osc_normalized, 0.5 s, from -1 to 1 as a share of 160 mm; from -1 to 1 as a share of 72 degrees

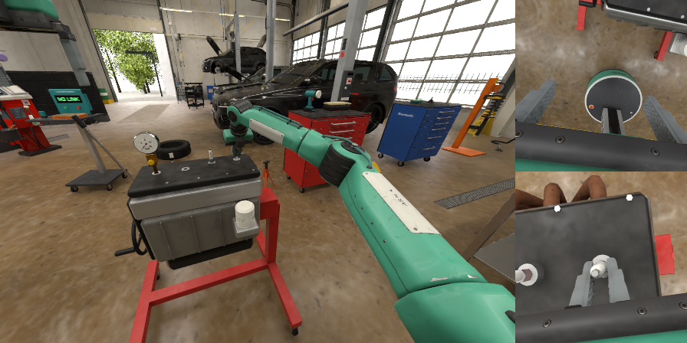R 846 -166 49, 43 3 -90, 4 -100 -1, 16. L 615 235 336, 0 0 -100, 0 -100 0, 110. Camera 144 -29 336, 84 -28 -47, -32 -95 0

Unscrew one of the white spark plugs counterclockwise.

[0.013, -0.027, 0.001, 0.002, -0.010, 0.589, 1.00, 0.000, -0.003, 0.000, 0.000, 0.000, 0.000, -1.00]
